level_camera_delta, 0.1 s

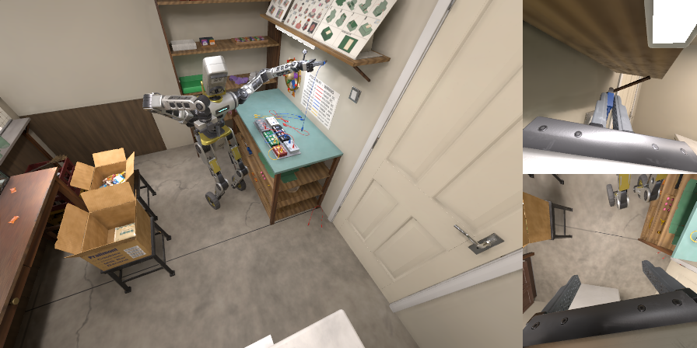R -270 689 895, 0 100 0, 71 0 71, 110. L 422 485 1476, 75 -33 -57, -61 0 -79, 11. Base. Camera 1882, 2 73 68, 100 -2 0

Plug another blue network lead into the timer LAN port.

R500500500 L500500500500500500489 B500500500
